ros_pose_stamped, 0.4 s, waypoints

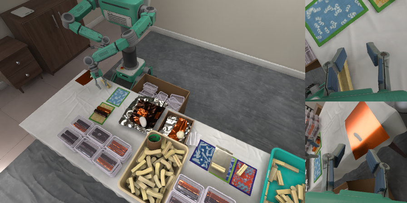R 500 16 58, 87 8 -48, -40 -47 -79, 45. L 681 230 56, 20 49 -85, 92 -38 0, 43. Base. Camera 1316 1026 1095, -53 -29 -80, -48 88 0
right_pose: {position: {x: 0.4999, y: 0.0155, z: 0.0580}, orientation: {x: -0.750, y: 0.425, z: -0.416, w: 0.291}}
right_gripper: {position: 0.0448}
left_pose: {position: {x: 0.6807, y: 0.2304, z: 0.0556}, orientation: {x: -0.799, y: -0.535, z: -0.230, w: 0.153}}
left_gripper: {position: 0.0433}
base: {forward: 0.0000, left: 0.0000, turn_left: 0.000}

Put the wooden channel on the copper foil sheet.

right_pose: {position: {x: 0.4819, y: 0.0170, z: 0.0380}, orientation: {x: -0.651, y: 0.519, z: -0.431, w: 0.346}}
left_pose: {position: {x: 0.6545, y: 0.2159, z: 0.0556}, orientation: {x: -0.799, y: -0.534, z: -0.232, w: 0.152}}
left_gripper: {position: 0.0544}
base: {forward: -0.0006, left: -0.0003, turn_left: 0.000}
